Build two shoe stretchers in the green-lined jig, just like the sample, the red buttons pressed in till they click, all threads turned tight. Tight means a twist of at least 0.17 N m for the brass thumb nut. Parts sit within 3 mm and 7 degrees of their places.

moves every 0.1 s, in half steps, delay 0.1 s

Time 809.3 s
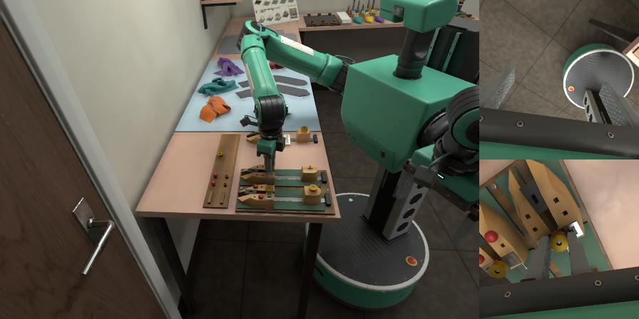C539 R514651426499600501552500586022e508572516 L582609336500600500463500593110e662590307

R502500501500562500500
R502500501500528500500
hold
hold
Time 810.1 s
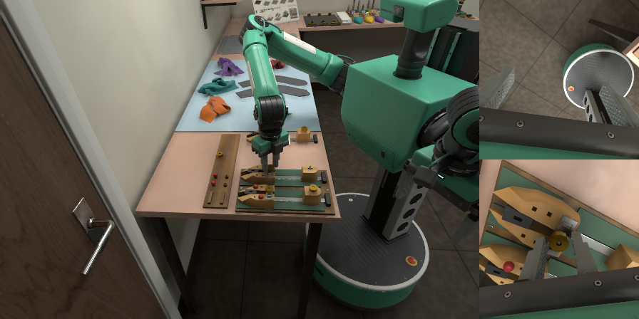C539 R514651426499600501585500552032e510568515 L582609336500600500463500593110e662590307

R501498503498496499500
R501494503498472499500
R501490503500442500500
R501492503500416500500e489520501
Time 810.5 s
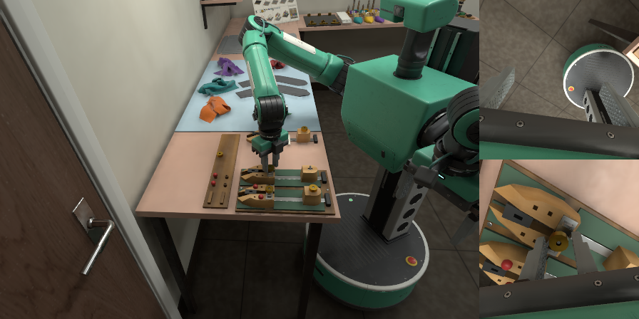C539 R515651426499600500580500560032e510569516 L582609336500600500463500593110e662590307

R502496501500398500500
R501498503499390502500
R499500502499388502500
R501500503500388500500
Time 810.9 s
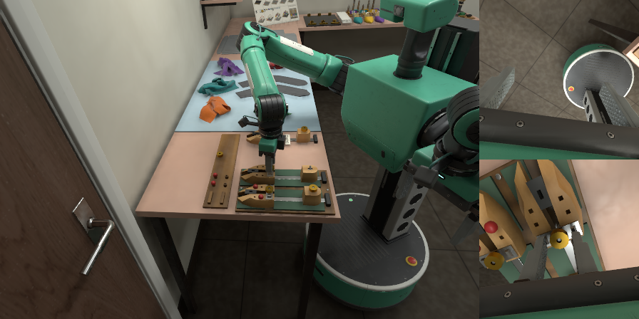C539 R515650426499600501521499598032e507575517 L582609336500600500463500593110e662590307

R501498503500390500500e489528503
R501498503500390500500
R501498503500390500500
R501500503500388500500
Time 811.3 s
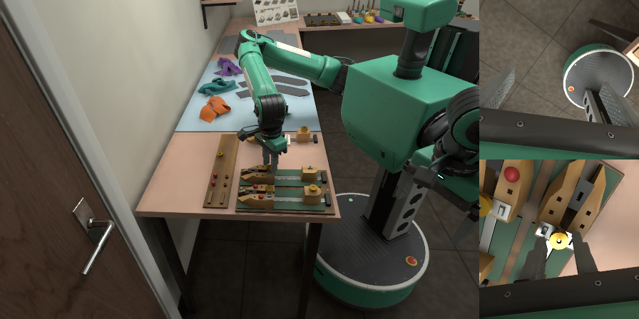C539 R515650426499600501441499581032e504581518 L582609336500600500463500593110e662590307

R501500503500388500500e491524501
R501500503500390500500
R501498503500390500500
R501500503500388500500
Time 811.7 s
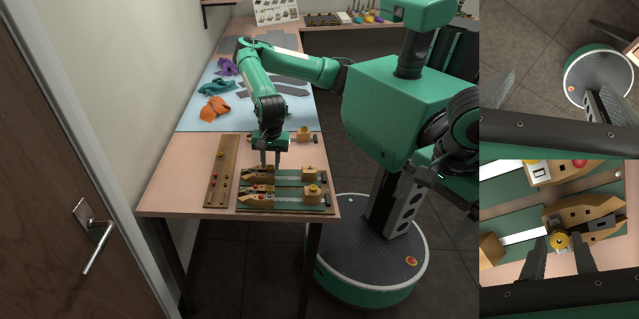C539 R515650426499600501401499510032e502587518 L582609336500600500463500593110e662590307

R501498503500388500500e494520500
R501498503500390500500
R501498503500390500500
R501502503500390500500
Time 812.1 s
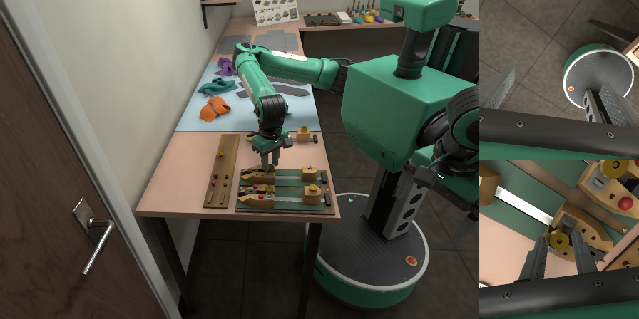C539 R515650426499600501426500433032e501592518 L582609336500600500463500593110e662590307

R499500502500388500500e496518499
R501502503500388500500
R501500503500392500500
R501502503500406500500
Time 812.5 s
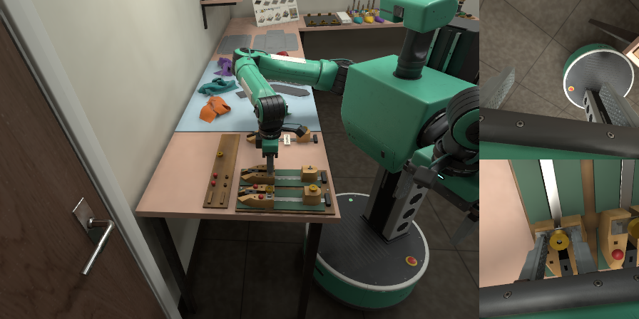C539 R515651426499600501501501400032e500596518 L582609336500600500463500593110e662590307

R499502502500428500468
R501500503500458500500
hold
hold
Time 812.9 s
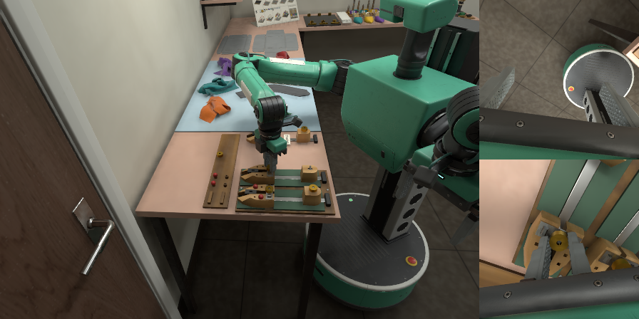C539 R515651426499600501552501415022e499600518 L582609336500600500463500593110e662590307

R501498503500506500500e501494496
R501500503500528500500e501492496
R501500503500556500500
R501502503500582500500
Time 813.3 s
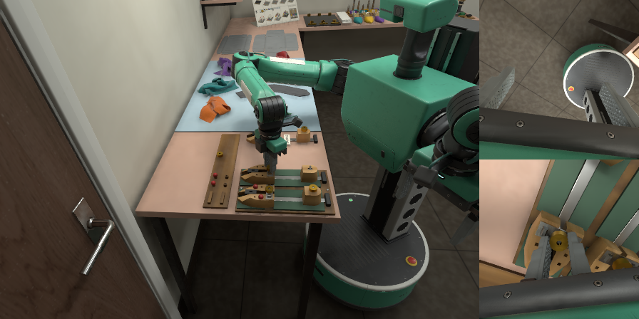C539 R515651426499600501545501411022e499599518 L582609336500600500463500593110e662590307

R501502503500598500500e503486497
R501502503500606500500
R502502501500606500500
R502502501500606500500e504482499
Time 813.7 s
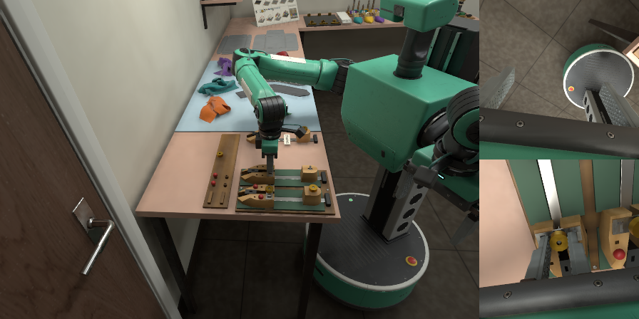C539 R515651426499600501478501403022e500596518 L582609336500600500463500593110e662590307

R501502503498608499500
R501502503498608499500
R501502503500606500500
R501502503500606500500e506478495
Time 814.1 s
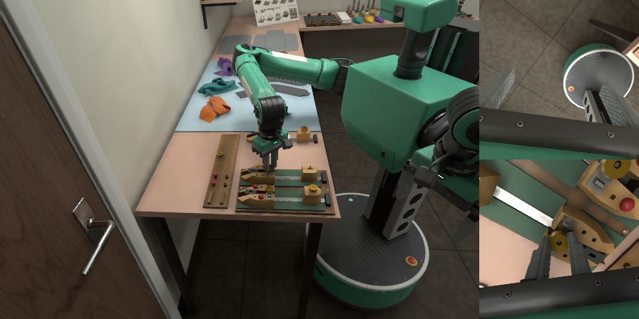C539 R515651426499600501414500449022e501592519 L582609336500600500463500593110e662590307

R501502503500608500500
R501502503500608500500
R501502503500606500500e508478496
R501502503500606500500
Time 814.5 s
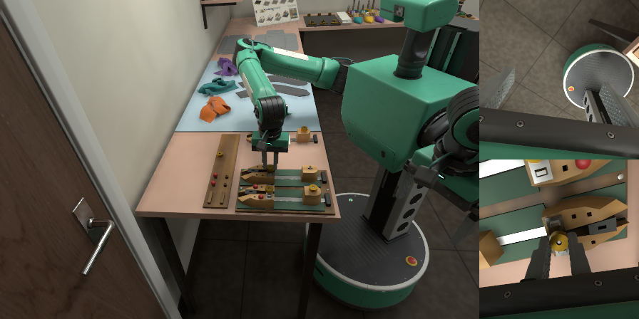C539 R515651426499600501404499526022e502587518 L582609336500600500463500593110e662590307

R501502503500606500500
R501502503500608500500
R501502503500606500500e510474495
R501502503500590500500
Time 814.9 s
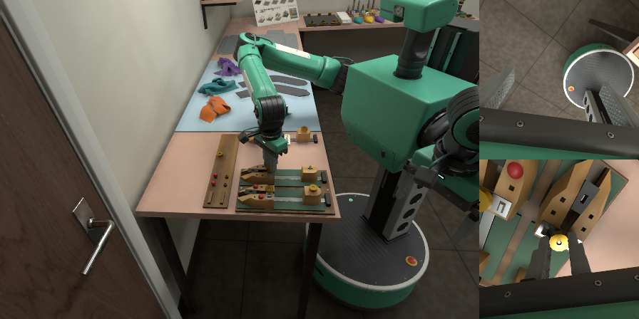C539 R515651426499600501452499588022e504582518 L582609336500600500463500593110e662590307

R501500503500570500500
R501500503500542500500
hold
hold
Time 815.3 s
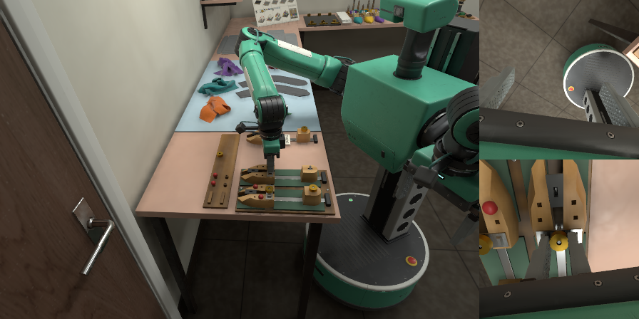C539 R515651426499600501501499600022e505578517 L582609336500600500463500593110e662590307

hold
R501500503500536500500
R501500503500564500500
R501500503500548500500
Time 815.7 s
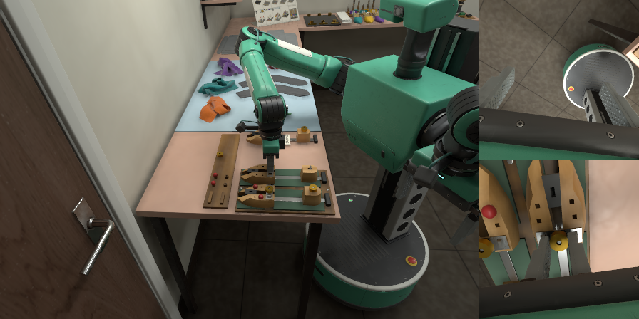C539 R515651426499600501511499599022e506577517 L582609336500600500463500593110e662590307

hold
hold
R501500503498504499510
R501500503500504500509
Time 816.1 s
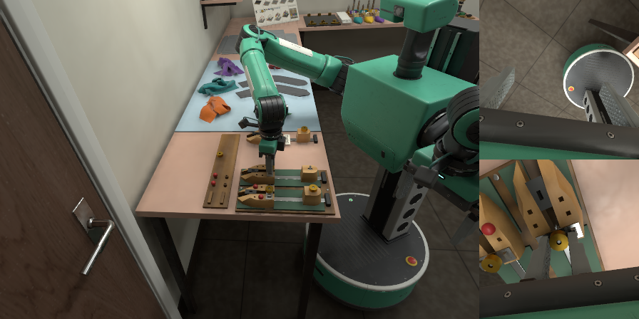C539 R515651426499600501531499595023e506576517 L582609336500600500463500593110e662590307

hold
hold
hold
hold
R499490502
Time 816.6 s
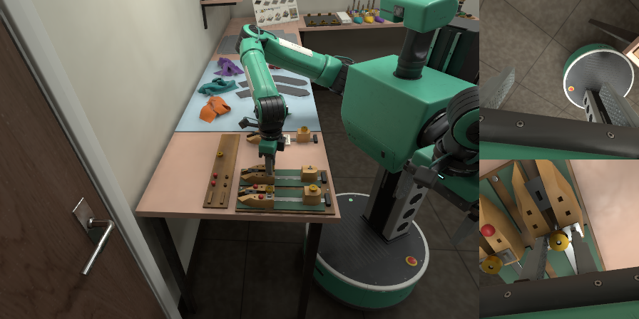C539 R515652426499600501532499595032e506576517 L582609336500600500463500593110e662590307

R499478504498498499509
R488464513498494499500
R471458525500486500500
R451466541500476500500e501500542
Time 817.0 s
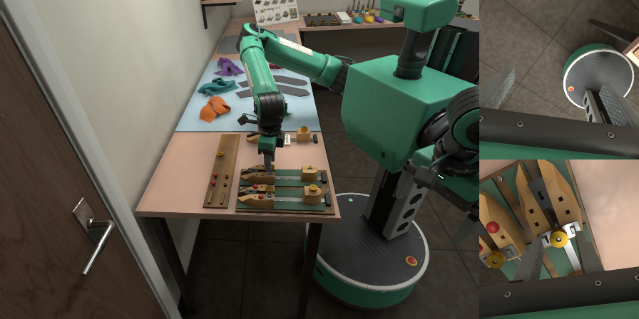C539 R514647427499600501530500595041e507575519 L582609336500600500463500593110e662590307

R435480553499470502500
R425492560499466502500
R425498560500464500500
R425498560500464500500
